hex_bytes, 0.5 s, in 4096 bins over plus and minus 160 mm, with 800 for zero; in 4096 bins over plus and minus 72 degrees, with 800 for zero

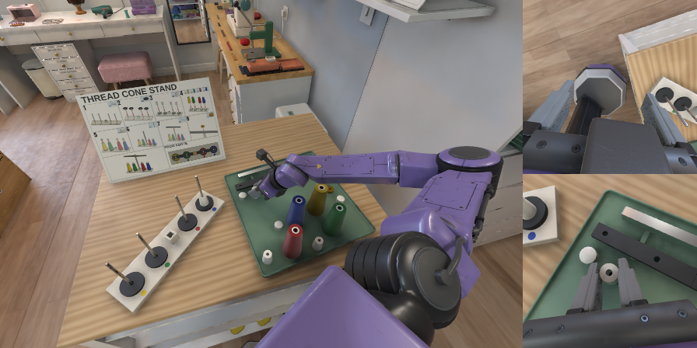R -19 605 476, -53 79 31, 50 0 87, 25. L -459 412 14, 0 100 0, 23 0 97, 94. Base. Camera 640, 0 74 67, 100 0 0

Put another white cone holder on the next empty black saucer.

AFC598692800800800FF0800800800800800800000800800800
